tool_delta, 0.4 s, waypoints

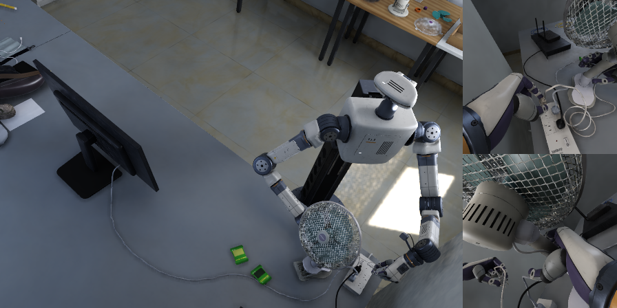R 581 1509 614, 75 -9 -66, -64 -35 -68, 57, tips 15 10 124, 21 82 126, 3 82 125, -13 82 121, -27 85 109. L 752 1496 546, -37 89 27, 60 1 80, 5, tips 16 -33 124, 16 -60 125, 7 -45 63, -10 -43 56, -22 -42 51. Base. Camera 1688, 8 80 59, 100 -10 0

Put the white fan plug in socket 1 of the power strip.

R499500497500500500499t500501501i500500499m500501500r500501500l500500500 L500500500500500500495t504468486i506532484m500500501r500501500l500500500 B500500500
